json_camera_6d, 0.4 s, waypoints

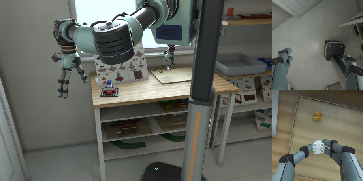R 263 -185 1877, -9 80 59, 86 -23 45, 22, tips 0 -19 145, 12 20 146, -12 20 146. L -254 -15 921, 1 90 43, 37 -40 84, 126, tips 0 75 145, 12 -74 147, -12 -74 147. Base. Camera 717, -1 -90 -43
{"right": {"position": [0.263, -0.185, 1.877], "rotation": [-0.500, -0.548, 0.671, 0.861, -0.233, 0.451], "gripper": 0.022, "thumb": [0.000, -0.019, 0.145], "index": [0.012, 0.020, 0.146], "middle": [-0.012, 0.020, 0.146]}, "left": {"position": [-0.254, -0.015, 0.921], "rotation": [-0.929, -0.151, 0.338, 0.370, -0.402, 0.837], "gripper": 0.126, "thumb": [0.000, 0.075, 0.145], "index": [0.012, -0.074, 0.147], "middle": [-0.012, -0.074, 0.147]}, "base": [0.000, 0.000, 0.000]}

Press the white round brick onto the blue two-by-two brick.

{"right": {"position": [0.192, -0.184, 1.823], "rotation": [-0.607, -0.613, 0.506, 0.775, -0.316, 0.547], "gripper": 0.007, "thumb": [0.000, 0.009, 0.131], "index": [0.012, -0.002, 0.137], "middle": [-0.012, -0.003, 0.137]}, "left": {"position": [-0.255, -0.015, 0.922], "rotation": [-0.929, -0.151, 0.338, 0.370, -0.403, 0.837], "gripper": 0.126, "thumb": [0.000, 0.075, 0.145], "index": [0.012, -0.074, 0.147], "middle": [-0.012, -0.074, 0.147]}, "base": [0.000, 0.000, 0.000]}
